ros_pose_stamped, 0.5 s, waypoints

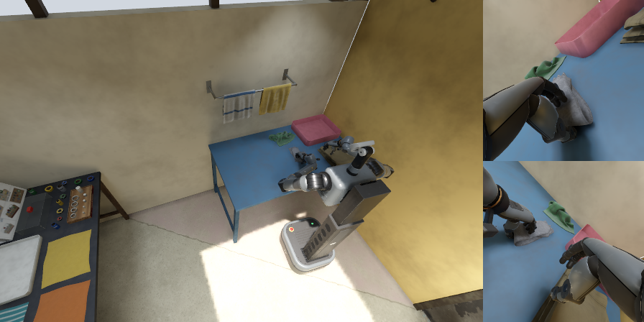R 483 -224 156, 0 -1 -100, 95 32 -1, 50, tips 17 13 123, 27 80 125, 6 80 125, -16 80 121. L 547 -26 23, 17 -2 -98, -98 7 -17, 54, tips 16 -12 124, 27 -82 124, 6 -83 125, -16 -83 121. Base. Camera -526 925 1469, 62 -21 -75, -28 -96 5
right_pose: {position: {x: 0.4834, y: -0.2243, z: 0.1556}, orientation: {x: 0.581, y: 0.814, z: -0.005, w: 0.002}}
right_gripper: {position: 0.0503}
right_thumb: {thumb_x: 0.0169, thumb_y: 0.0134, thumb_z: 0.1235}
right_index: {index_x: 0.0266, index_y: 0.0801, index_z: 0.1246}
right_middle: {middle_x: 0.0056, middle_y: 0.0804, middle_z: 0.1246}
right_ring: {ring_x: -0.0156, ring_y: 0.0801, ring_z: 0.1208}
left_pose: {position: {x: 0.5474, y: -0.0262, z: 0.0227}, orientation: {x: -0.680, y: 0.728, z: -0.067, w: 0.056}}
left_gripper: {position: 0.0539}
left_thumb: {thumb_x: 0.0163, thumb_y: -0.0120, thumb_z: 0.1238}
left_index: {index_x: 0.0267, index_y: -0.0818, index_z: 0.1245}
left_middle: {middle_x: 0.0056, middle_y: -0.0829, middle_z: 0.1247}
left_ring: {ring_x: -0.0158, ring_y: -0.0827, ring_z: 0.1208}
base: {forward: 0.0000, left: 0.0000, turn_left: 0.000}

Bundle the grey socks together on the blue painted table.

right_pose: {position: {x: 0.4841, y: -0.2243, z: 0.1554}, orientation: {x: 0.581, y: 0.814, z: -0.005, w: 0.002}}
right_gripper: {position: 0.0504}
right_thumb: {thumb_x: 0.0170, thumb_y: 0.0125, thumb_z: 0.1233}
right_index: {index_x: 0.0264, index_y: 0.0804, index_z: 0.1248}
right_middle: {middle_x: 0.0056, middle_y: 0.0797, middle_z: 0.1241}
right_ring: {ring_x: -0.0160, ring_y: 0.0801, ring_z: 0.1208}
left_pose: {position: {x: 0.5530, y: -0.0269, z: 0.0194}, orientation: {x: -0.675, y: 0.733, z: -0.063, w: 0.056}}
left_gripper: {position: 0.0413}
left_thumb: {thumb_x: 0.0164, thumb_y: -0.0165, thumb_z: 0.1237}
left_index: {index_x: 0.0264, index_y: -0.0728, index_z: 0.1245}
left_middle: {middle_x: 0.0056, middle_y: -0.0740, middle_z: 0.1248}
left_ring: {ring_x: -0.0154, ring_y: -0.0738, ring_z: 0.1208}
